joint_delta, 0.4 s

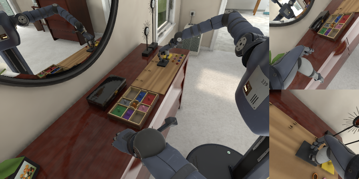R joints 16 96 -42 87 86 -28 19, 460 -630 829, 1 0 -100, 95 -30 0, 21, tips 15 29 124, 24 64 125, 6 65 126, -10 41 66, -22 39 59. L joints 101 63 -101 109 -90 51 -173, 539 226 951, 0 0 -100, -77 64 0, 96, tips 15 12 123, 21 -106 124, 4 -106 125, -13 -107 122, -28 -104 102. Torso joints 628. Base. Camera 443 475 1461, 19 -73 -65, -98 -18 -9

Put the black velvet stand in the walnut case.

R500500500500499500501487t500507500i500494500m500492500r500500500l501500500 B500500500
